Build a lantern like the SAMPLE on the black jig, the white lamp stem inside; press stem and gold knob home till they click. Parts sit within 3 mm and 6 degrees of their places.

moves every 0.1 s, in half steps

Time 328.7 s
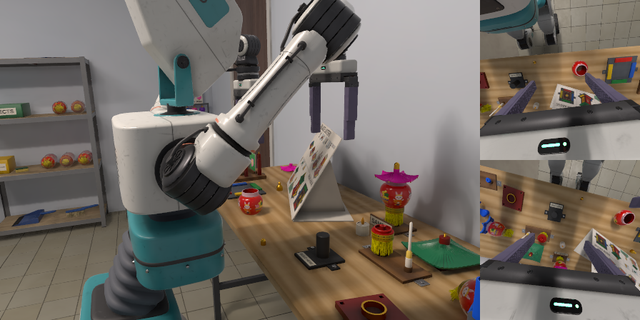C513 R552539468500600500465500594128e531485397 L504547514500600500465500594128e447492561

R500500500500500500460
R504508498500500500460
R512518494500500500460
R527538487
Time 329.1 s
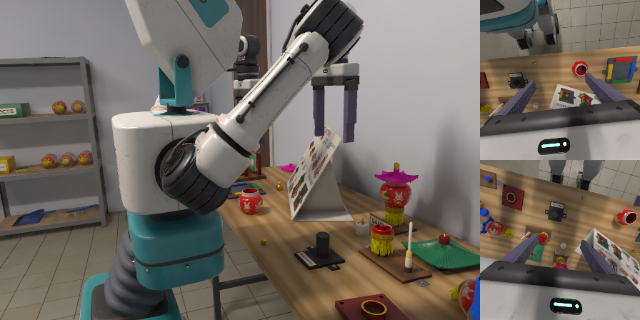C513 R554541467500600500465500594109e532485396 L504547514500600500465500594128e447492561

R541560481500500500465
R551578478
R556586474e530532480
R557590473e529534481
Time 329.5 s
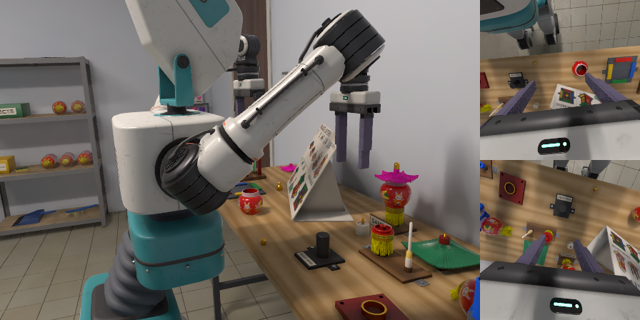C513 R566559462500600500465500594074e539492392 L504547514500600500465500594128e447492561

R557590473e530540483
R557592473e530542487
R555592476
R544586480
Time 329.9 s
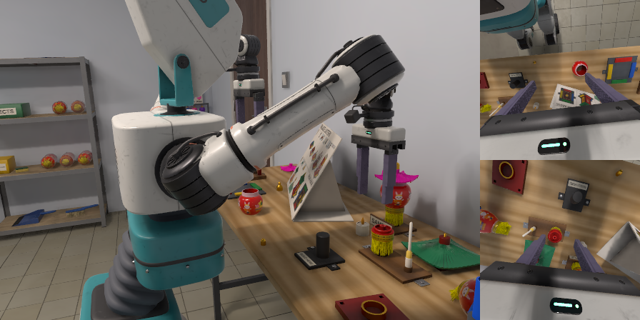C513 R578579457499600500465500594074e545501389 L504547514500600500465500594128e447492561

R533578485
R520558490
R511538496
R503520500
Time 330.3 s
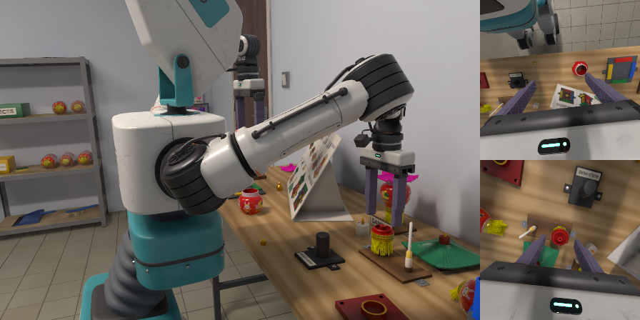C513 R582591455500600500465500594074e549508389 L504547514500600500465500594128e447492561

hold
R500500500
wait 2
R500510500
R500522500
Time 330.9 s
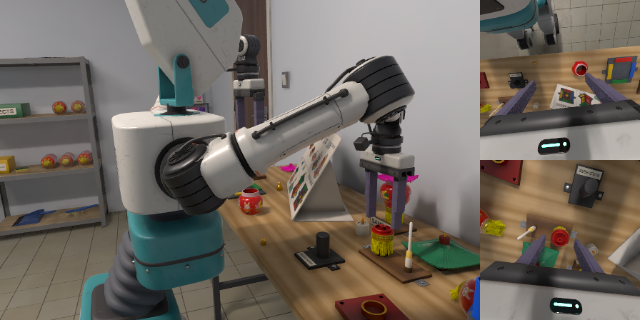C513 R582592455500600500465500594074e549509389 L504547514500600500465500594128e447492561

R500536500e504508505
R500544500
R498536499
R501524498
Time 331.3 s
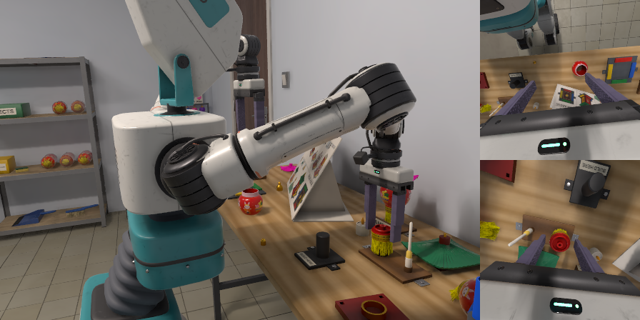C513 R581600455500600500465500594074e550512390 L504547514500600500465500594128e447492561

hold
R500504500
hold
R500500500500500500471
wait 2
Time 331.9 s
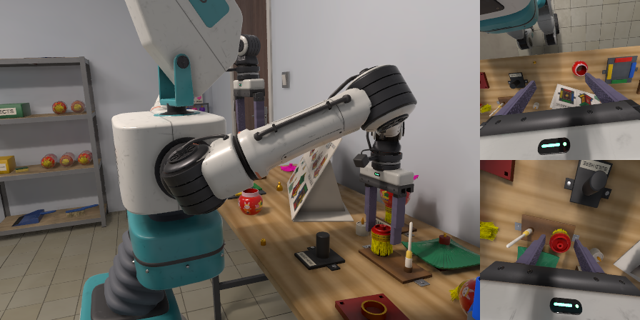C513 R582601455500600500465500594074e551512390 L504547514500600500465500594128e447492561

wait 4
R500500500500500500492
hold
hold
R500486500
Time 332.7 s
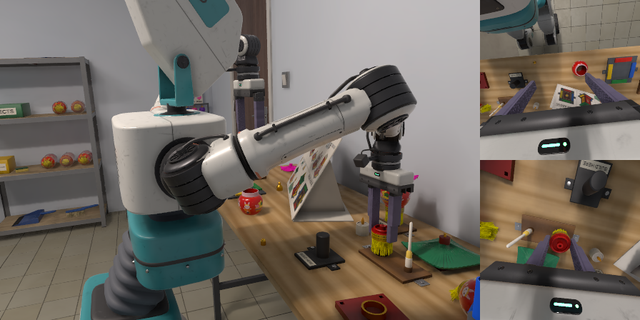C513 R582601455500600500465500594051e551512390 L504547514500600500465500594128e447492561

R500470500
R500450500
R497436500
R496430499
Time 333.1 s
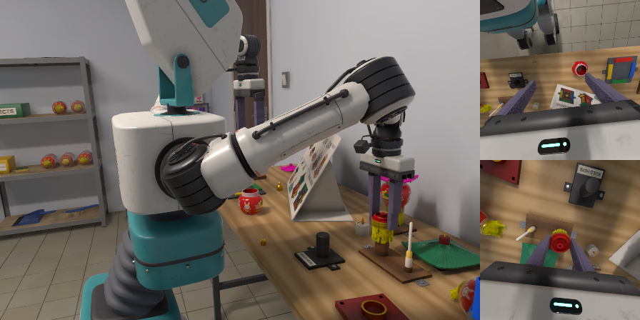C513 R581591455500600500465500594051e549508388 L504547514500600500465500594128e447492561

R489432502e483466500
R466444502
R442456502
R417468501
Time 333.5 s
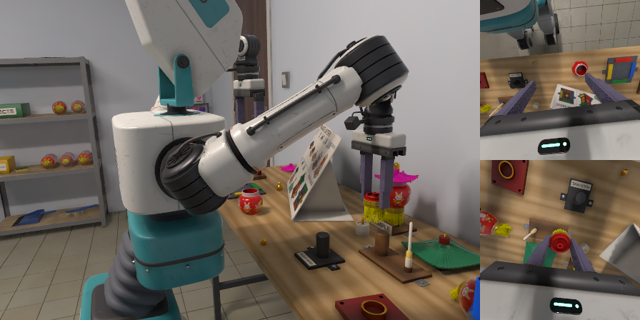C513 R574579455500600500465500594051e545501386 L504547514500600500465500594128e447492561

R399480502
R393496503e476468485
R400510504
R423528503
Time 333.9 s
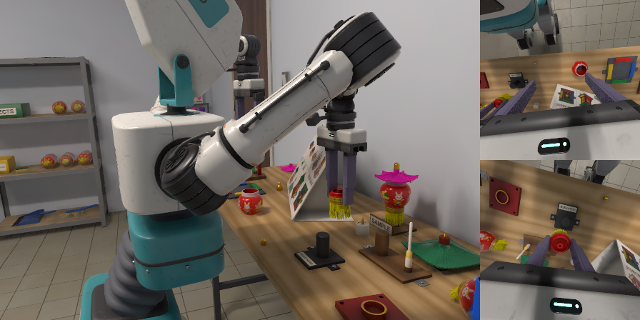C513 R555577455501600500465500594051e540494383 L504547514500600500465500594128e447492561

R446542502
R472540501
R490530500
R497516500
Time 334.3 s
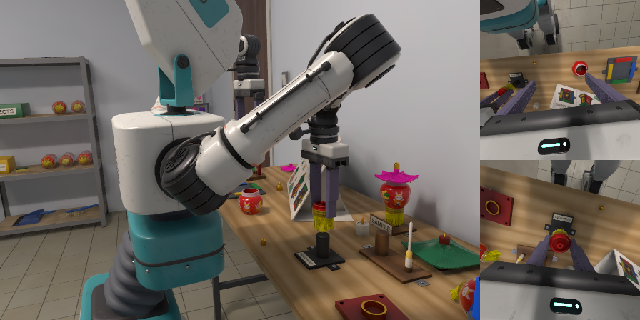C513 R545585455500600500465500594051e541496384 L504547514500600500465500594128e447492561

hold
hold
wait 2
R502508501
R502518501
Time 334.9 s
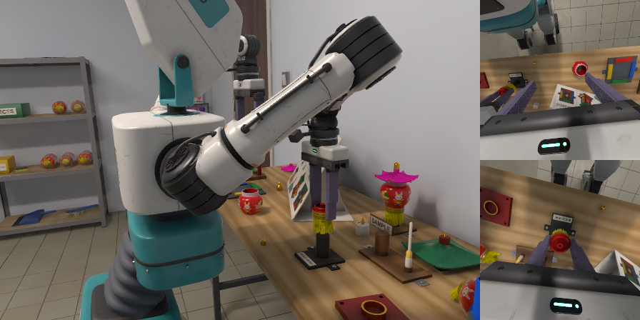C513 R545586456500600500465500594051e541496384 L504547514500600500465500594128e447492561

R500528500e503502510
R500534500
R499534502
R500534500
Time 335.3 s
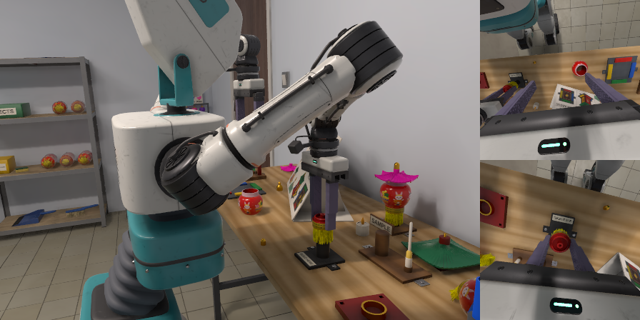C513 R545593456500600500465500594050e543498386 L504547514500600500465500594128e447492561

R500534500500500500504
R500534500
R500528500
R500520500
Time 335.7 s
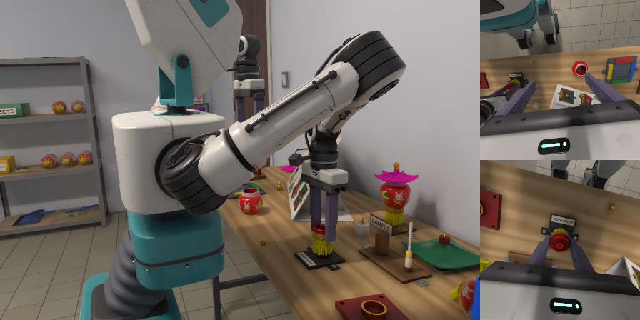C513 R545600456500600500465500594050e545501388 L504547514500600500465500594128e447492561

R500510500
hold
hold
R500500500500500500524
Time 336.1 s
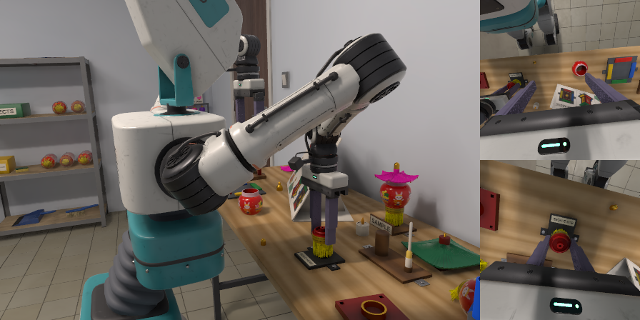C513 R545601456500600500465500594050e545501388 L504547514500600500465500594128e447492561

hold
hold
hold
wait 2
R500488500
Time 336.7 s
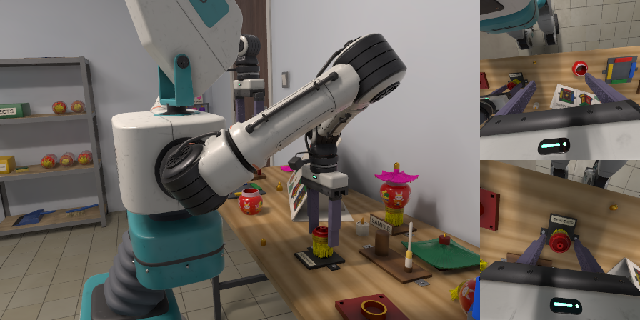C513 R545601456500600500465500594074e545501388 L504547514500600500465500594128e447492561

R500472500
R500448500e484476488
R505432496
R524432488
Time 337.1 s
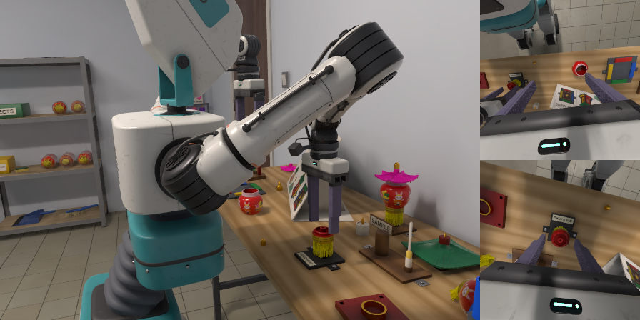C513 R545591455500600500465500594074e542497385 L504547514500600500465500594128e447492561

R545440476500500500464
R566448464
R579456457
R587466453e500508470
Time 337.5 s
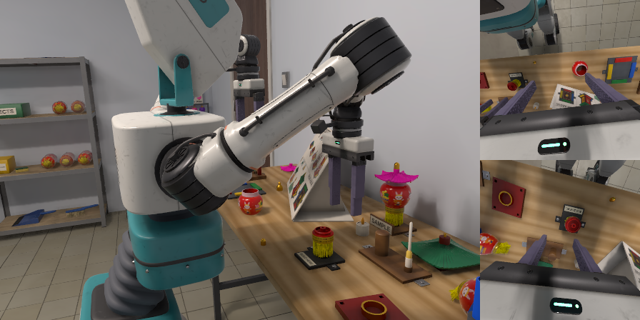C513 R559579448500600501465499594058e542498376 L504547514500600500465500594128e447492561

R590472452e501508478
R593478452e505514484
R590490452e509518492
R578508458
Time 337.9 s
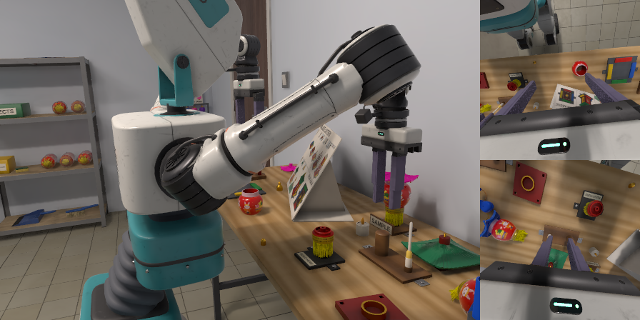C513 R579575438499600500465499594038e543501372 L504547514500600500465500594128e447492561

R561526468
R537552480
R519572491
R507576498e519542491
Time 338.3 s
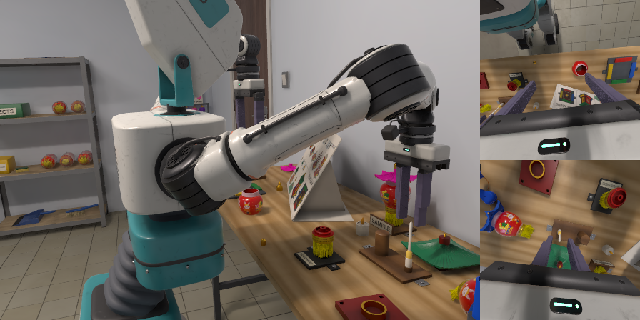C513 R588583433499600500465500594038e546507372 L504547514500600500465500594128e447492561

R500568500
R499548502
R500530500
R500514500
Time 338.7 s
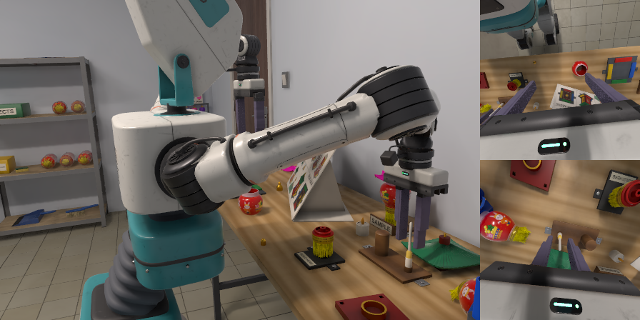C513 R588596433500600500465500594038e549513371 L504547514500600500465500594128e447492561

hold
hold
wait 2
R500510500
R500524500
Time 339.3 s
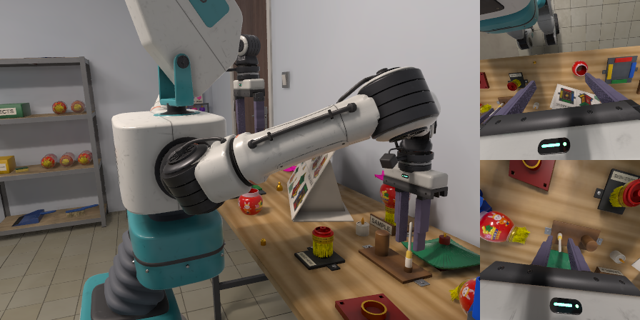C513 R588597433500600500465500594038e549514371 L504547514500600500465500594128e447492561

R500540500
R500548500
R500542500
R500526500
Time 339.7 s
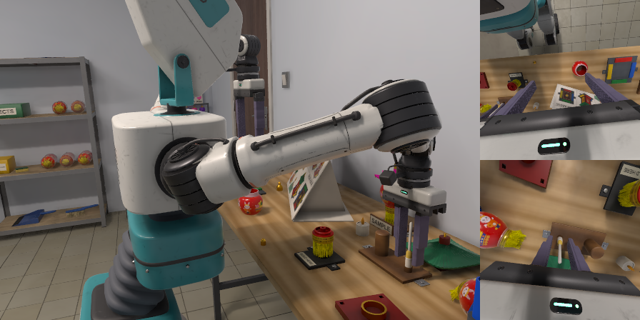C513 R588607433500600500465500594038e551518372 L504547514500600500465500594128e447492561

R500512500
hold
hold
R500500500500500500462
hold
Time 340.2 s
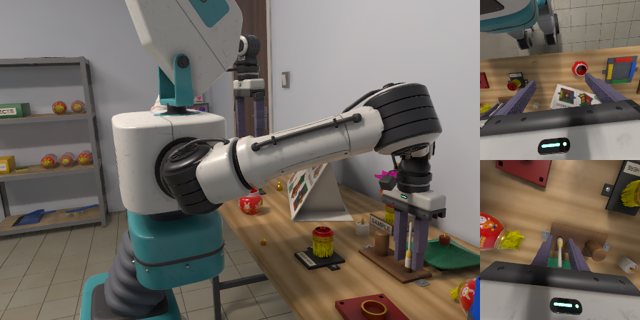C513 R588608433500600500465500594038e551518372 L504547514500600500465500594128e447492561

hold
hold
hold
hold
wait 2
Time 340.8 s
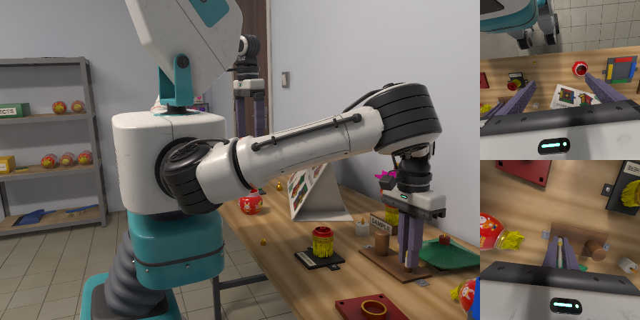C513 R588608433500600500465500594012e551519372 L504547514500600500465500594128e447492561

R500488500
R498474499
R493458502
R486448509e488470499
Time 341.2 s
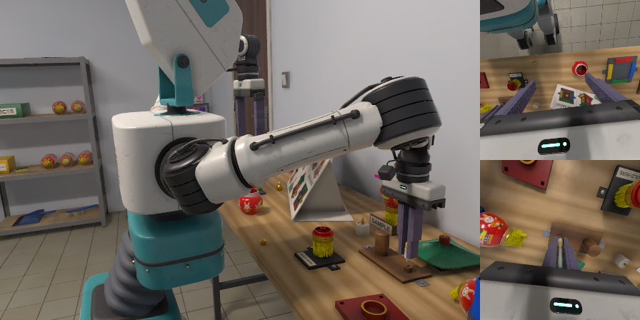C513 R587601434500600500465500594012e550516371 L504547514500600500465500594128e447492561

R472450514
R460454520
R447456528
R434456536
